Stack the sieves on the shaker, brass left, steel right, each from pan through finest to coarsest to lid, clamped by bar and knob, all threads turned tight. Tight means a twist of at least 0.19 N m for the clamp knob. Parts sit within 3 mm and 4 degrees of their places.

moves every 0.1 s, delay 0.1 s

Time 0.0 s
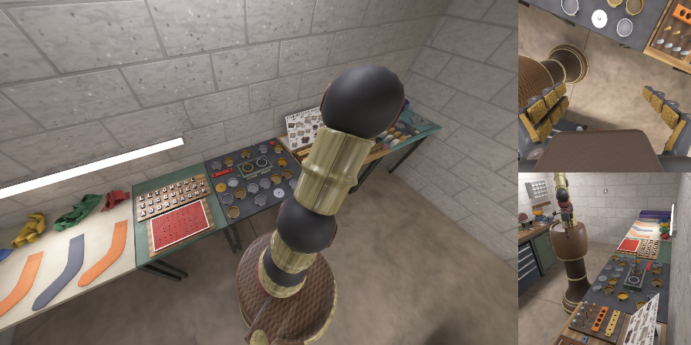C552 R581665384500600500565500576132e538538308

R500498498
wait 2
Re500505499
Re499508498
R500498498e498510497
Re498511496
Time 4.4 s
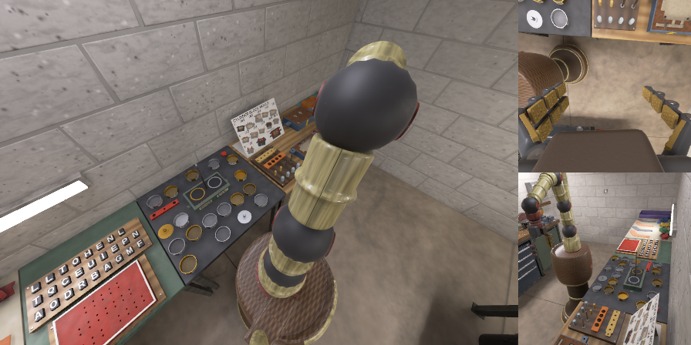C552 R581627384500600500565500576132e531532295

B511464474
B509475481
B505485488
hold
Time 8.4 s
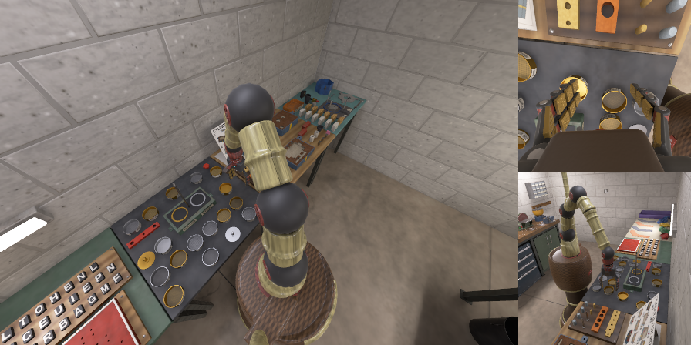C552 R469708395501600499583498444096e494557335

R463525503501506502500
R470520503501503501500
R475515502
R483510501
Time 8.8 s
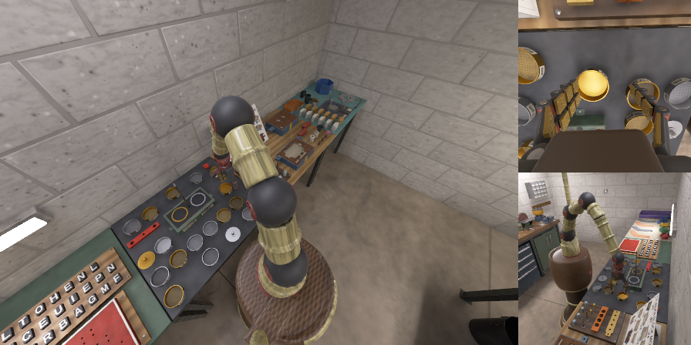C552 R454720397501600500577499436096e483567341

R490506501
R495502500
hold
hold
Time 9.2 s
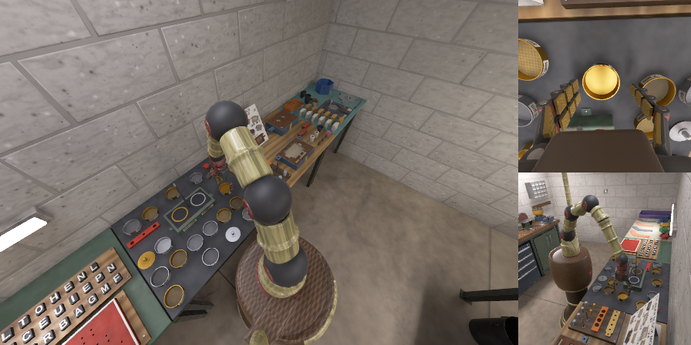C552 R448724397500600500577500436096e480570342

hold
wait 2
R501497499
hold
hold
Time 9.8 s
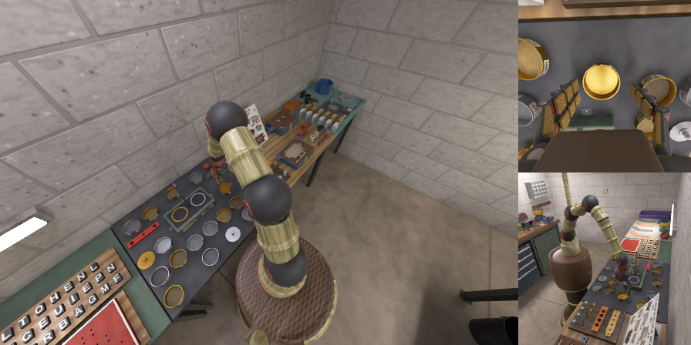C552 R448723397500600500577500436096e480570342

R500498498
hold
R500499499
R499503501500501500500
R497508503
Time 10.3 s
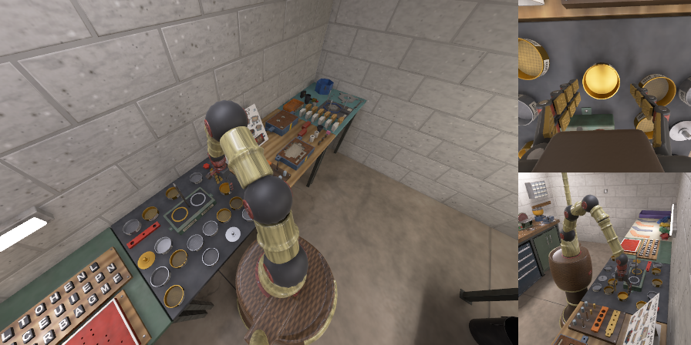C552 R448723397500600500577500436096e480570342

R498514503
R499517501500500500473
R500515499
R500509499
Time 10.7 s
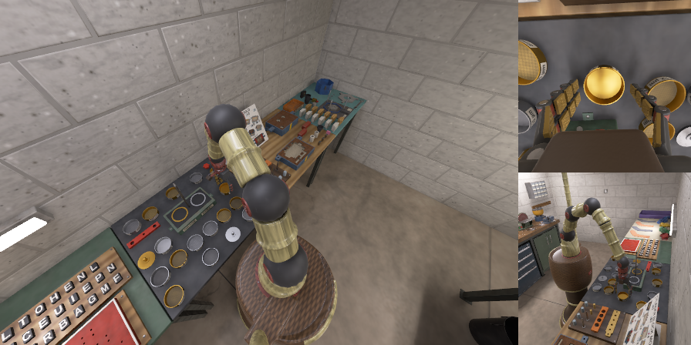C552 R447730399500600499576499435096e478575345

hold
hold
hold
hold
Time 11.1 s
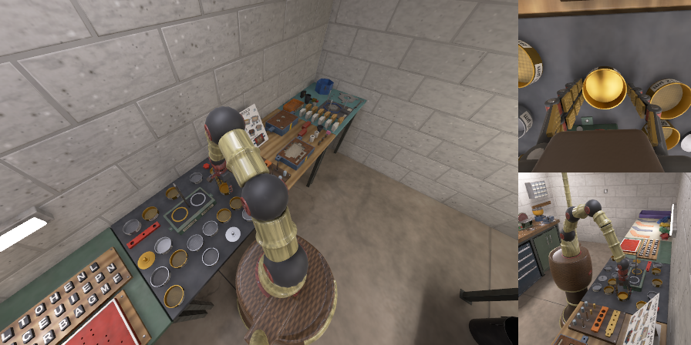C552 R447732399500600500576500435080e477577346

hold
hold
R500488499
R499477497
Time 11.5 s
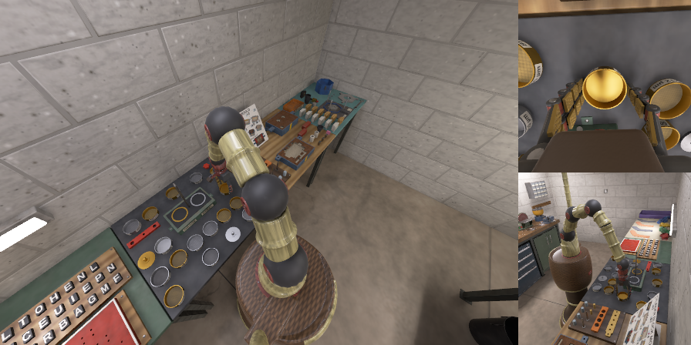C552 R447732399500600500576500435079e477577346

R495466487
R490461474
R484465463
R479473456
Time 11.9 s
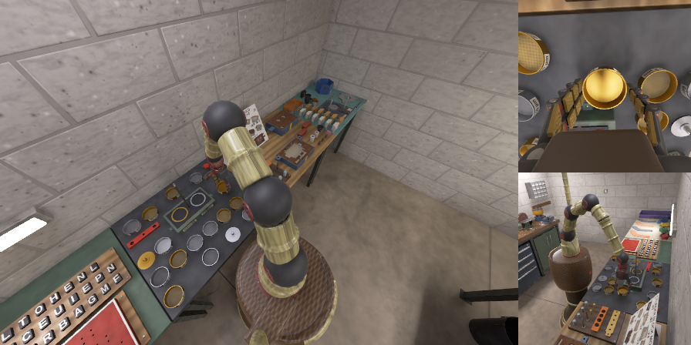C552 R445720393500600500576500435079e479567338

R476483453
R475489452
R475494451
R475496451
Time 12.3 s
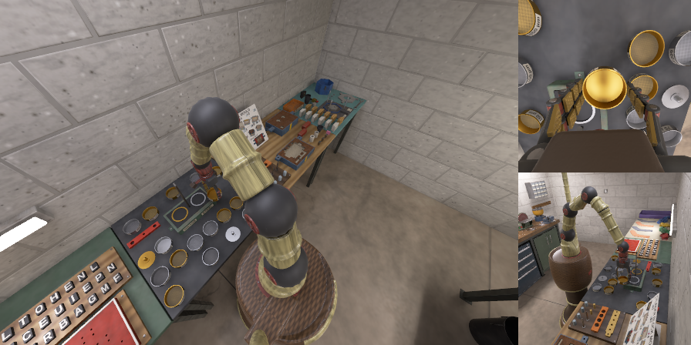C552 R435712374500600501576500435079e476559325

R474497451
R473498452
R469498455
R465499459
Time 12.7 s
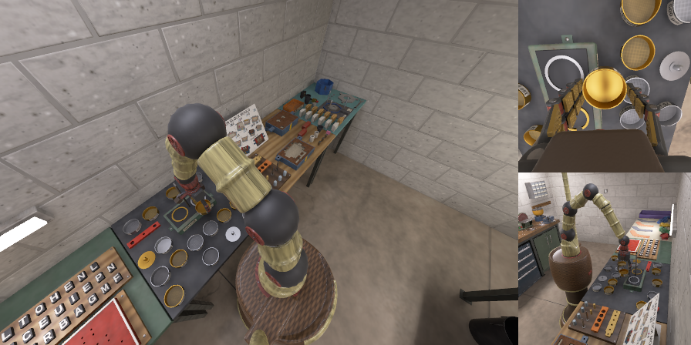C552 R425711356501600501576500435079e470557314

R461499469
R458499480
R458499499
R462499514
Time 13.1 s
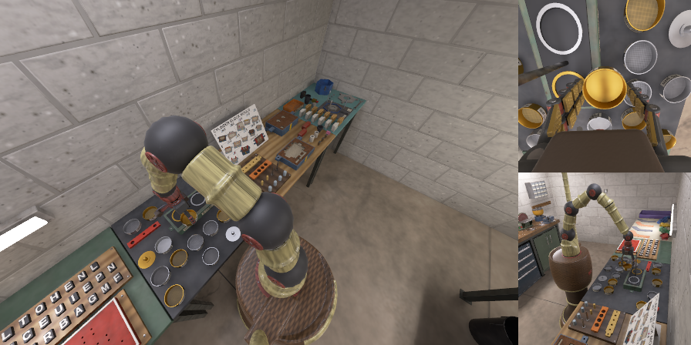C551 R406711340501600500576500435079e462559308

R472499522
R481499523
R489498517
R494497511
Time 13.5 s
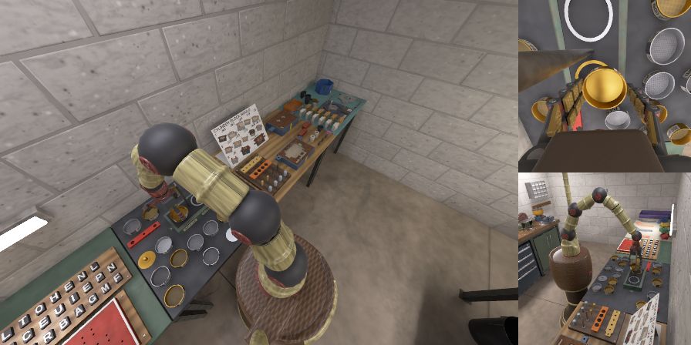C552 R394712347501600499576499435079e455565311

R498497506
hold
hold
hold
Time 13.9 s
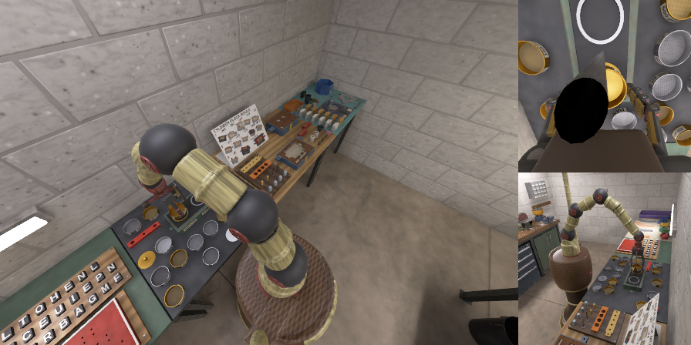C552 R391711350500600500576500435079e454566313

hold
hold
R503499500
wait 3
R500504501
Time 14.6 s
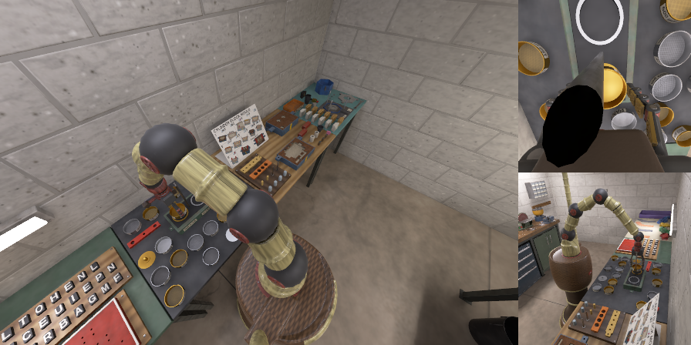C552 R392712351500600500576500435079e454566313

R498510501
R499512501
R499509501
R501506500
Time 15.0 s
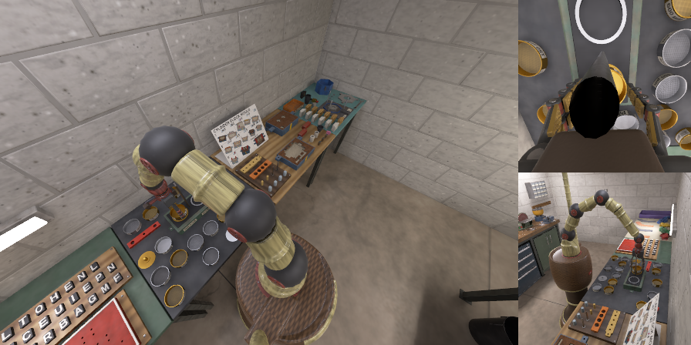C552 R391716351500600500576499435079e452569314

R502503500500500501516
R502501500
R501499500500500500500
R501499500
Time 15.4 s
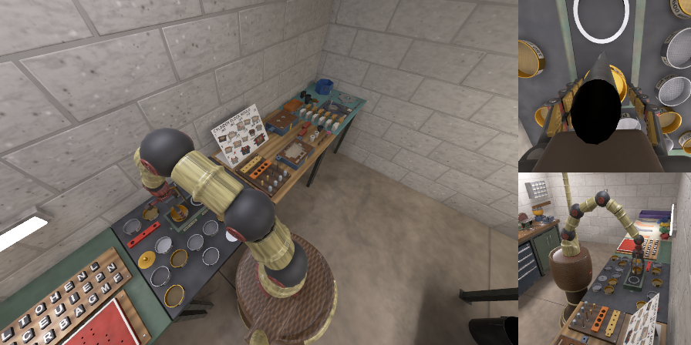C552 R391718351500600500576500435079e452570315

hold
hold
hold
hold
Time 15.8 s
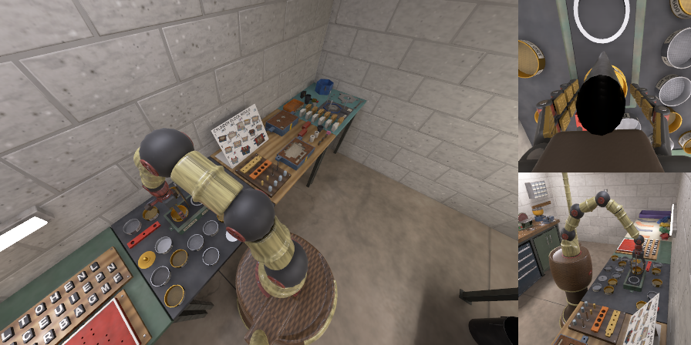C552 R391719351500600500576500435095e451571315

R502488500
R502478498
R502473487
R503477474
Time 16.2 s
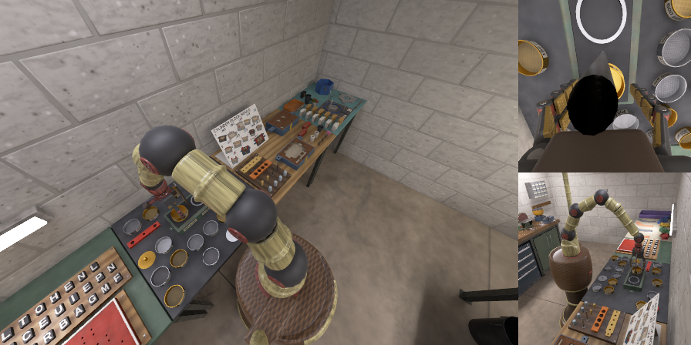C552 R391714351500600500576500435095e453568313

R504485460
R505494451
R507504448
R510512449
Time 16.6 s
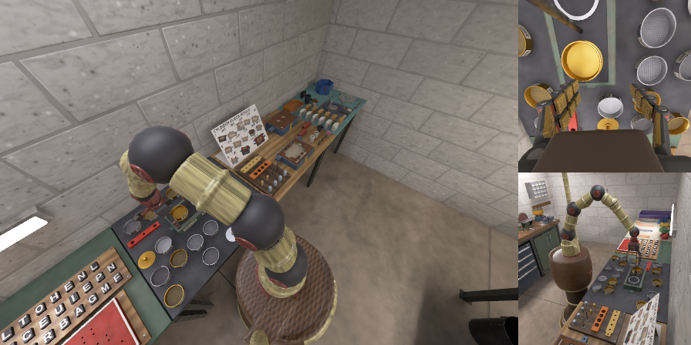C551 R392708335500600500576500435095e456561304

R514518451
R515519454
R516519458
R516518462
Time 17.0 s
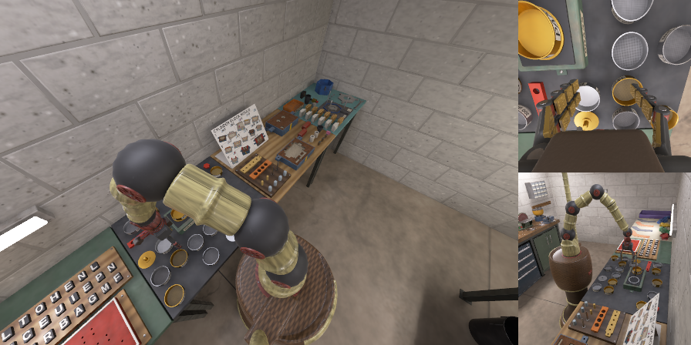C551 R397716311500600500576500435095e455560295

R514514468
R512511475
R508507483
R506504490500500500500
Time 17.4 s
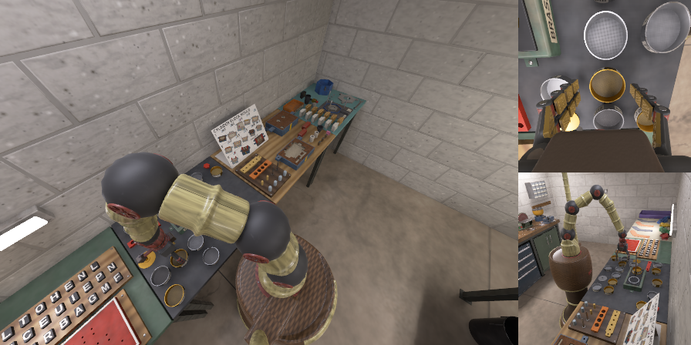C551 R402723299500600500576500435095e453562289

R504501495
hold
hold
hold
hold
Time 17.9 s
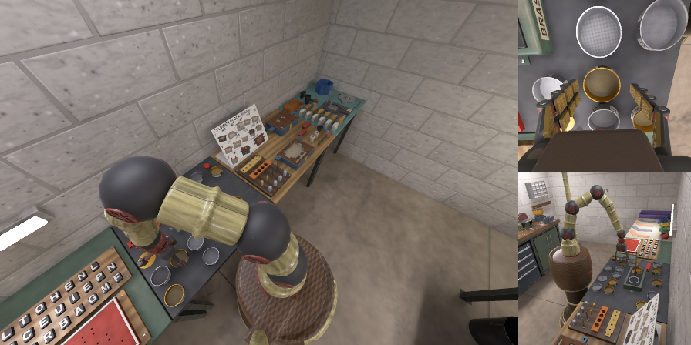C551 R403724297500600500576500435095e453562287

R497507500
R495516501500500500473
R497519501
R499516501
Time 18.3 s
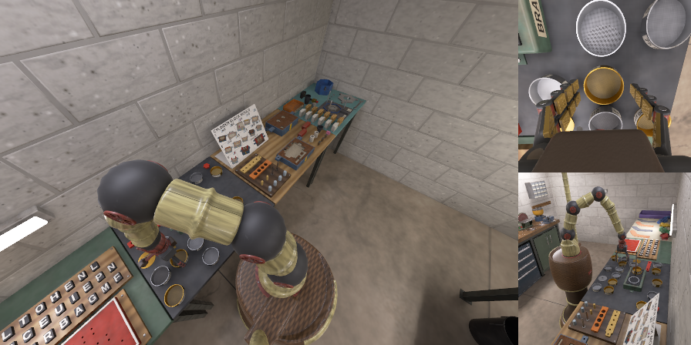C551 R401729297501600500576500435095e449566287

R502508500
hold
hold
hold
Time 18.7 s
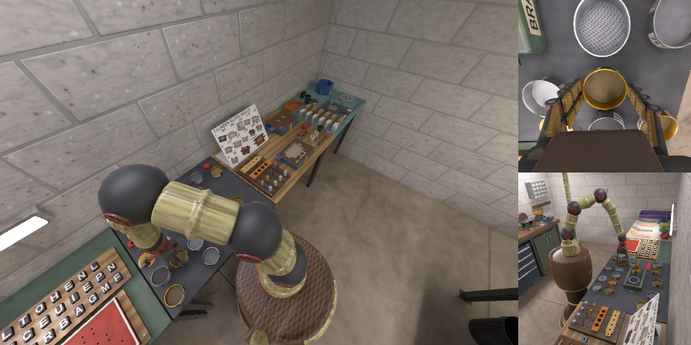C551 R402732297500600500576500435079e447569288

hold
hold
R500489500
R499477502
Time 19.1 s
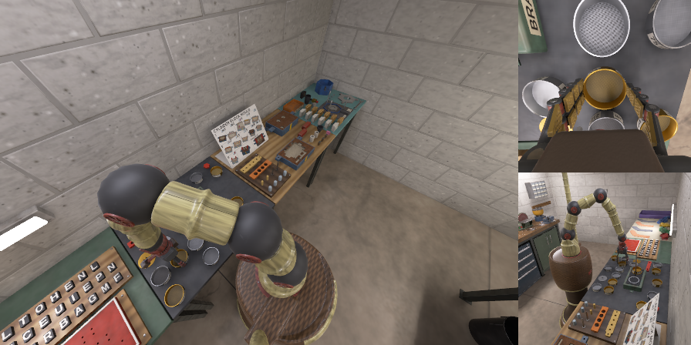C551 R402732297500600500576500435078e447569288

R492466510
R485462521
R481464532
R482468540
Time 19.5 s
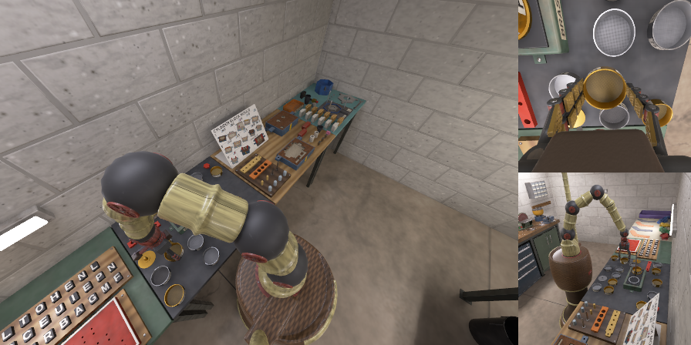C551 R397718303500600500576500435078e452562289

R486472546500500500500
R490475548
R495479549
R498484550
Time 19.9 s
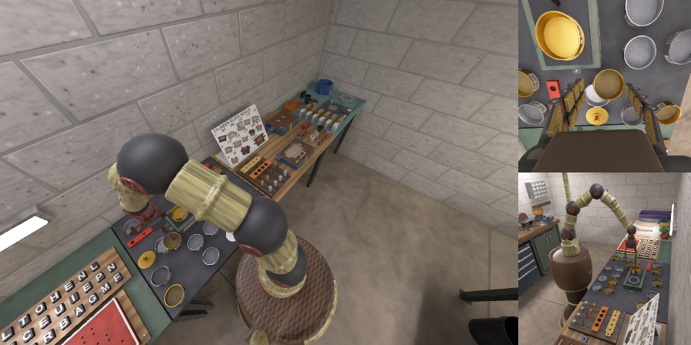C551 R391707323500600499576499435074e456559297

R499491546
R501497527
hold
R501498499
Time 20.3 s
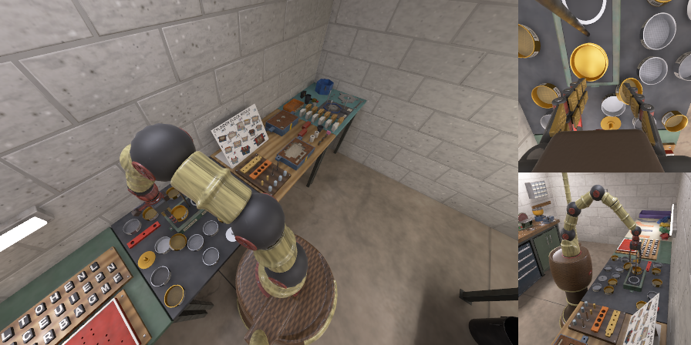C552 R390705338500600499576499435068e457560305

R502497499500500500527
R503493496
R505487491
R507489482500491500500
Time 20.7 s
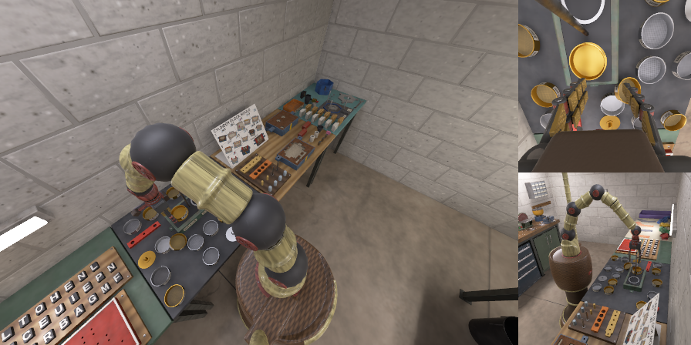C551 R391703337500600499576499435069e458560305

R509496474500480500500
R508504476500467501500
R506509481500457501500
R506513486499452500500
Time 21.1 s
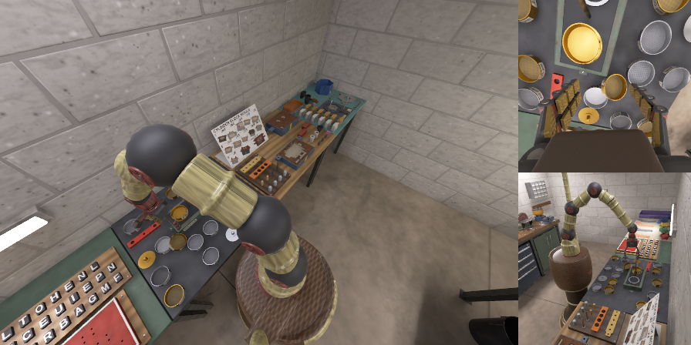C551 R393703327500600500595500468095e460556300

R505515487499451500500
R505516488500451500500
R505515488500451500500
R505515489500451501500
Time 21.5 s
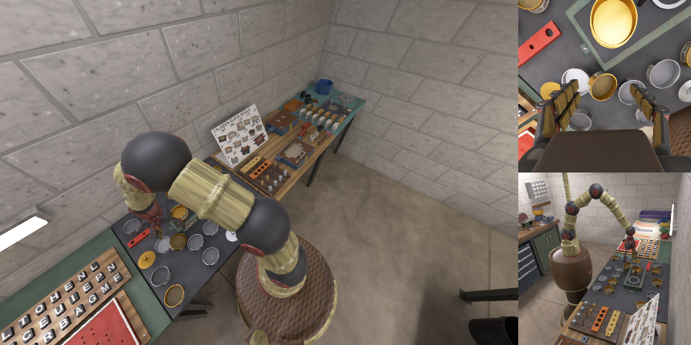C551 R395710322501600500592499540095e458559298

R505517490500451501500
R505520491500461500500
R504522492500474500500
R503519495500486500500
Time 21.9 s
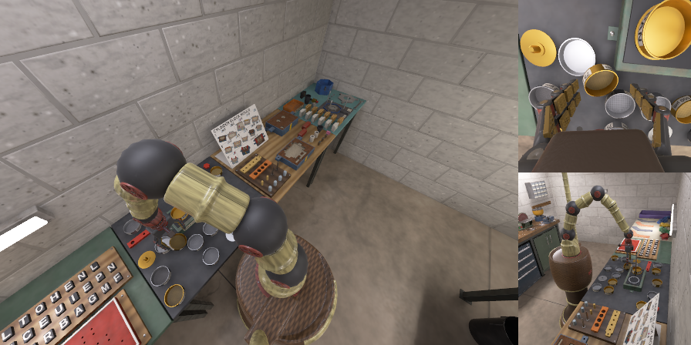C551 R396719317500600500550499587095e454563297

R503512497
R502505499
hold
hold
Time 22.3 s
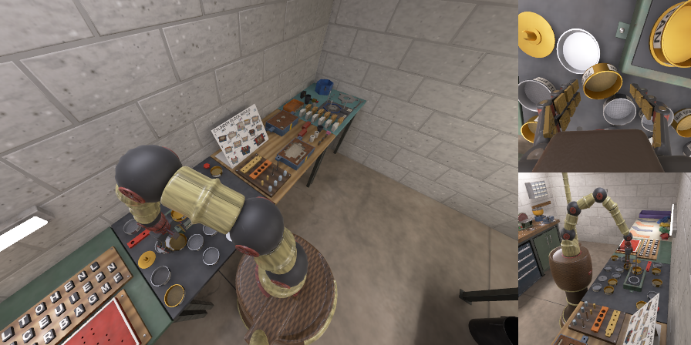C551 R397724316501600500542499591095e451566297

hold
R498498500499486501500
R496499501499472501500
R496499501500466500500
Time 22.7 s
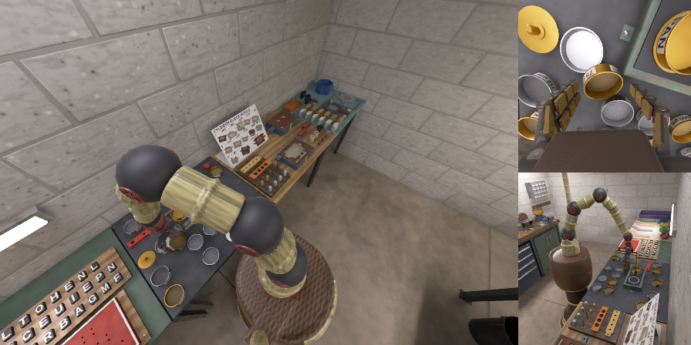C551 R396724316500600500529500596095e451566298

R496499501500465500500
R497499501500465501500
R498500501500464501500
R498500500500464500500
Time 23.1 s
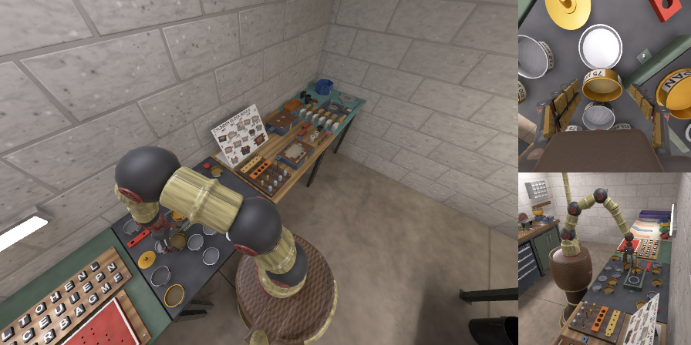C551 R394724317500600500477500597095e450567298

R497501500500465500500
R498506501500470501500
R500510501500478501473
R501513500500488500500
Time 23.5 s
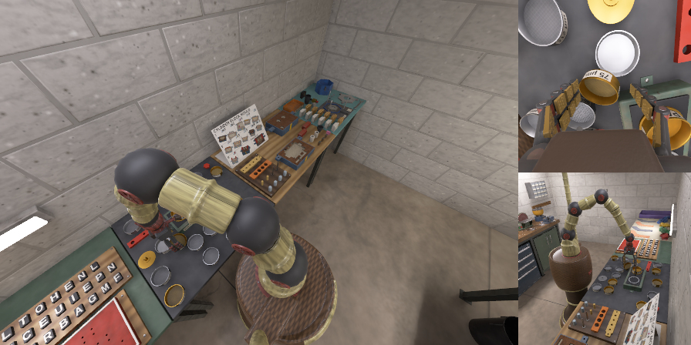C551 R393726317500600500437500578095e448569298

R501513500
R501508500
hold
hold
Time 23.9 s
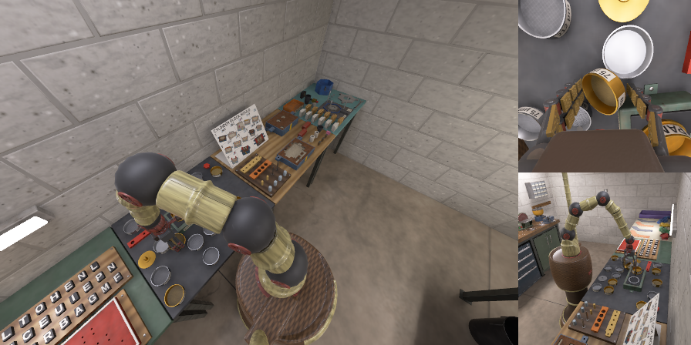C551 R393732317500600499429501571079e445573299

R501498501500500501500
hold
hold
R502490500
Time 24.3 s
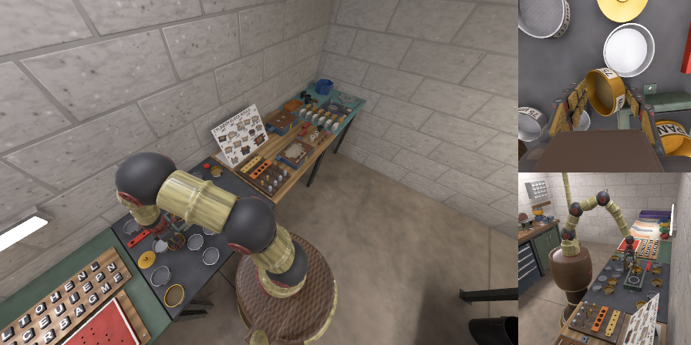C551 R393732317500600499429500571068e445573299

R502481500500500500527
R501478500
R502482500
R501489500
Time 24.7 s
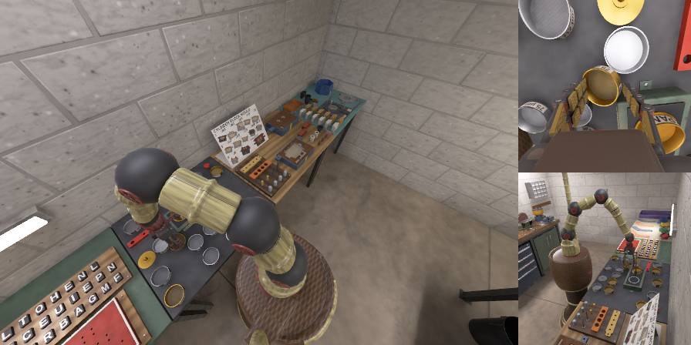C551 R393725317500600499429500571070e448569298

hold
hold
R501498500
hold
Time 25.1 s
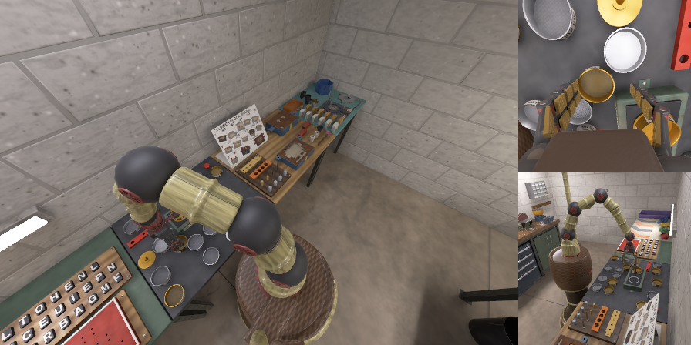C551 R393724317500600499429500571096e449568298

hold
hold
hold
R504499499500512500500
R506500498500524500500
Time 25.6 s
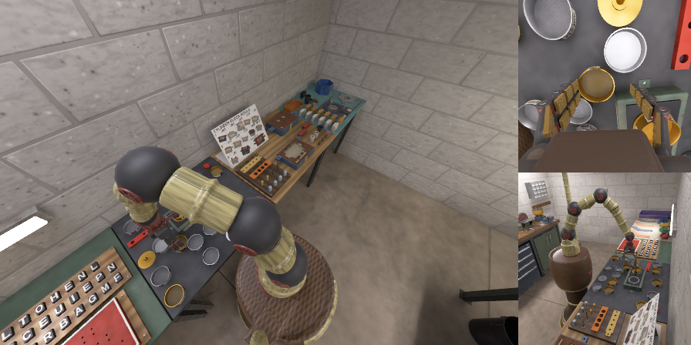C551 R393723317500600499429500571095e449567298

R506501497500530500500
R505500498500532500500
R504500498500532500500
R504500498500532500500
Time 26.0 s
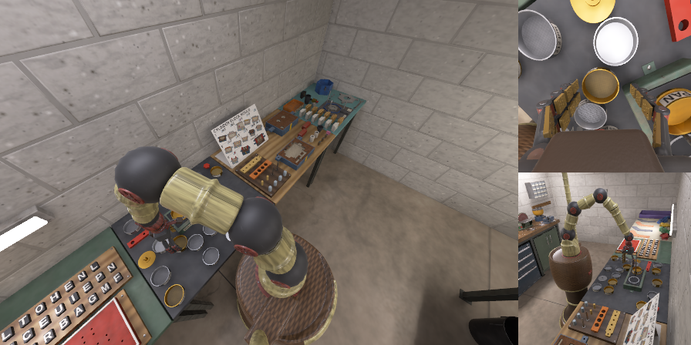C551 R395724316500600499464501593095e450567298

R505500498500533500500
R505500498500533500500
R505501499500532500500
R504503499500531500500
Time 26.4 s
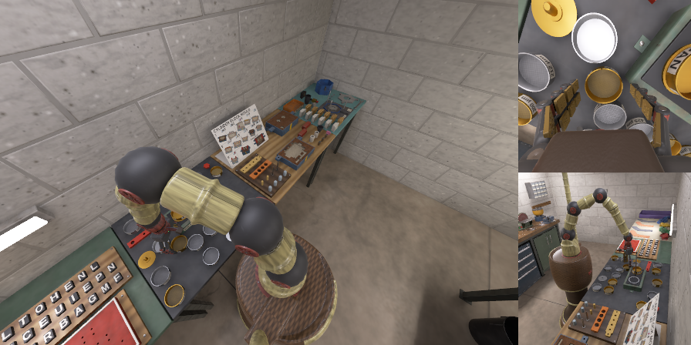C551 R396725315499600500507500600095e450567297

R503507499500525500500
R502512499500517500473
R502513500500508500500
R502512500
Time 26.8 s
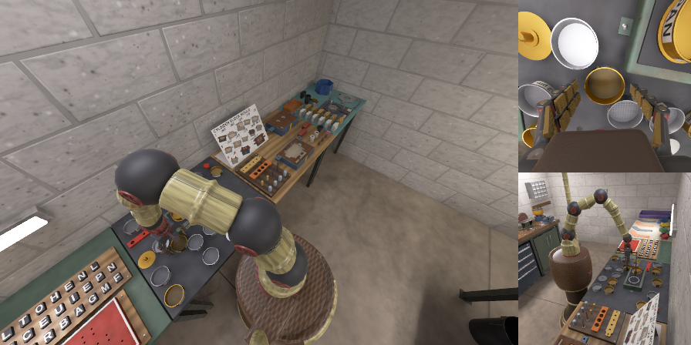C551 R397729314500600500549500587095e448569298

R501506500500500500500
hold
hold
R502498500
